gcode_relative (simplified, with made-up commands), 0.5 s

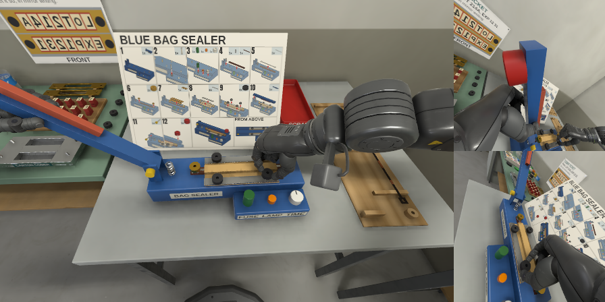R 395 -115 95, 1 0 -100, 65 76 0, 9, tips 16 30 124, 16 63 125, 7 45 63, -11 42 56, -22 41 51. L 432 269 243, -3 -99 -17, -100 3 0, 16, tips 15 -24 124, 15 -66 126, 6 -45 62, -10 -43 55, -22 -41 51. Base. Head -4 40. Camera 165 -5 447, 64 -5 -77, -7 -100 1

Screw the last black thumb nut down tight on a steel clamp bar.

T1 G91 G1 X0.5 Y-0.1 Z-7.7 A0.0 B0.0 C0.0 S0.0
T2 G91 G1 X0.0 Y0.0 Z0.0 A0.0 B0.0 C0.0 S1.1
